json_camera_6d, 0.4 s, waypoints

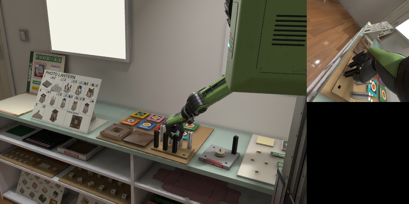R 98 159 1256, 9 85 52, -88 -17 44, 8, tips 15 30 124, 15 62 125, 7 43 74, -10 40 66. Base. Camera 685, 1 -94 -35
{"arm": {"position": [0.098, 0.159, 1.256], "rotation": [-0.459, 0.496, -0.737, -0.884, -0.171, 0.436], "gripper": 0.008, "thumb": [0.015, 0.030, 0.124], "index": [0.015, 0.062, 0.125], "middle": [0.007, 0.043, 0.074], "ring": [-0.010, 0.040, 0.066]}, "base": [0.000, 0.000, 0.000]}

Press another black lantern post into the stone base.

{"arm": {"position": [0.098, 0.159, 1.256], "rotation": [-0.459, 0.496, -0.737, -0.884, -0.170, 0.436], "gripper": 0.000, "thumb": [0.016, 0.035, 0.123], "index": [0.016, 0.057, 0.124], "middle": [0.007, 0.043, 0.071], "ring": [-0.010, 0.040, 0.064]}, "base": [0.000, 0.000, 0.000]}
